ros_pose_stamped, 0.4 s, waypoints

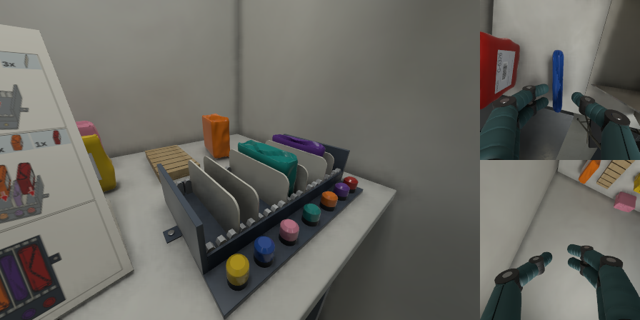R 541 -132 644, 73 46 -50, -66 65 -37, 23, tips 0 -21 145, 12 19 146, -12 20 147. L 347 542 140, 1 -1 -100, -70 -71 0, 35, tips 0 27 145, 12 -25 147, -12 -25 147. Base. Head -5 24. Camera 197 -8 204, 91 -8 -41, -9 -100 0
right_pose: {position: {x: 0.5410, y: -0.1325, z: 0.6442}, orientation: {x: -0.416, y: 0.761, z: 0.029, w: 0.497}}
right_gripper: {position: 0.0229}
right_thumb: {thumb_x: 0.0000, thumb_y: -0.0206, thumb_z: 0.1451}
right_index: {index_x: 0.0115, index_y: 0.0193, index_z: 0.1461}
right_middle: {middle_x: -0.0115, middle_y: 0.0195, middle_z: 0.1467}
left_pose: {position: {x: 0.3470, y: 0.5421, z: 0.1396}, orientation: {x: 0.925, y: -0.379, z: 0.006, w: 0.004}}
left_gripper: {position: 0.0348}
left_thumb: {thumb_x: 0.0000, thumb_y: 0.0266, thumb_z: 0.1454}
left_index: {index_x: 0.0115, index_y: -0.0253, index_z: 0.1468}
left_middle: {middle_x: -0.0115, middle_y: -0.0254, middle_z: 0.1468}
base: {forward: 0.0000, left: 0.0000, turn_left: 0.000}
head: {pan: -0.087, tilt: 0.420}

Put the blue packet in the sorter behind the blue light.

right_thumb: {thumb_x: 0.0000, thumb_y: -0.0208, thumb_z: 0.1452}
right_index: {index_x: 0.0115, index_y: 0.0188, index_z: 0.1462}
right_middle: {middle_x: -0.0115, middle_y: 0.0193, middle_z: 0.1468}
left_pose: {position: {x: 0.3502, y: 0.5453, z: 0.1073}, orientation: {x: 0.929, y: -0.370, z: 0.001, w: 0.000}}
left_gripper: {position: 0.0347}
left_thumb: {thumb_x: 0.0000, thumb_y: 0.0267, thumb_z: 0.1453}
left_index: {index_x: 0.0115, index_y: -0.0264, index_z: 0.1465}
left_middle: {middle_x: -0.0115, middle_y: -0.0250, middle_z: 0.1467}
base: {forward: -0.0001, left: -0.0001, turn_left: -0.001}
